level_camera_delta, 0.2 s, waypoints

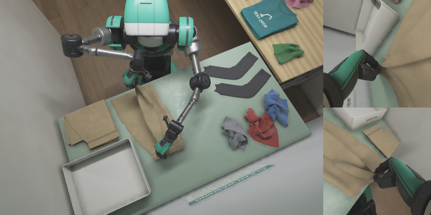R -175 1044 458, 16 98 12, -80 20 -57, 0, tips 16 46 121, 21 61 125, 4 59 125, -13 54 122, -28 56 109. L -9 1129 71, 20 90 -38, 89 0 46, 0, tips 16 -46 121, 18 -59 125, 4 -55 124, -12 -52 122, -27 -53 109. Base. Camera 1206, -2 96 29, 100 2 0

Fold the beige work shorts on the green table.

R502500501500500500500t503524487i499480492m500492496r500501500l500501500 L500499500499500502500t503476487i501519492m501507497r500499500l500500500 B500500500
